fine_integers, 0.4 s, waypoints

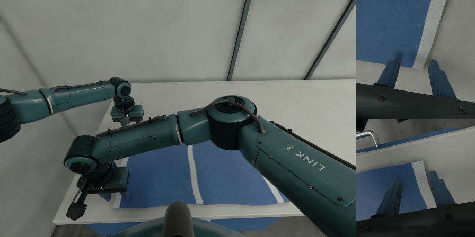R 302 180 857, -1 -6 -100, -3 100 -6, 44. L 568 188 857, 1 -3 -100, -2 100 -3, 44. Base. Head 0 42. Camera 113 0 1334, 74 0 -67, 0 -100 0
30219,18024,85694,520,-31337,889,4366,56842,18814,85738,-255,31279,-504,4369,0,0,0,-1,7313

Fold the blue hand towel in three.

30256,17738,83642,510,-31335,899,4366,56845,18790,83583,-256,31288,-639,4369,-15,17,0,-1,7288
